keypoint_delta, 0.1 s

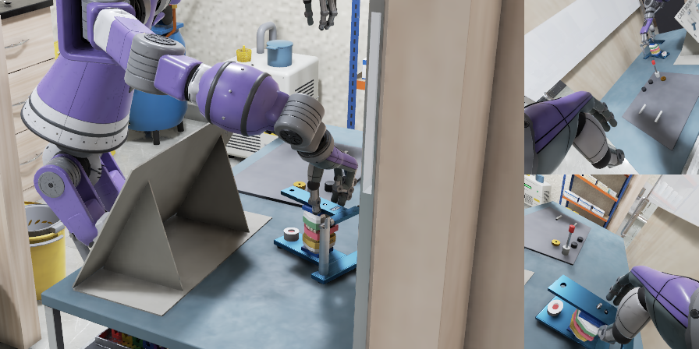R 120 673 1413, -3 100 3, 73 0 68, 43, tips 15 17 124, 24 75 126, 6 75 126, -10 41 59. L 139 506 2127, 0 100 0, -59 0 81, 39, tips 15 -20 124, 24 -73 125, 7 -74 126, -10 -41 66. Base. Camera 798, 0 40 92, 100 0 0

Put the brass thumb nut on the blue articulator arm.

R500500500497500497503500503t500501500i500501500m500502500r500499506 L500500500497500504503500496i500499500m499499500r500500500 B500500500
